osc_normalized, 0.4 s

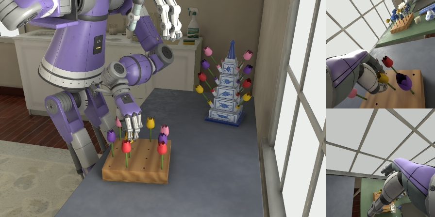R 538 -430 526, 0 0 -100, 97 -26 0, 96, tips 15 -12 123, 21 106 124, 4 106 125, -13 107 122. L 315 -202 127, 15 -9 -99, -85 49 -17, 24, tips 15 -27 124, 24 -66 125, 7 -66 125, -10 -40 65. Base. Camera 836 -944 622, -43 81 -40, 88 47 1

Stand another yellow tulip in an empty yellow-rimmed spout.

[0.000, 0.000, 0.000, 0.000, 0.000, 0.000, -1.00, 0.000, 0.000, 0.000, 0.000, 0.000, 0.000, 0.000, 0.000, 0.000, 0.000, 0.000, 0.000, -0.001, 0.000, 0.125, 0.000, 0.000, 0.000, 0.56, 0.000, 0.000, 0.000, 0.000, 0.000, 0.000, 0.000, 0.000, 0.000, 0.000, 0.000, 0.000, 0.000, 0.000, 0.000]
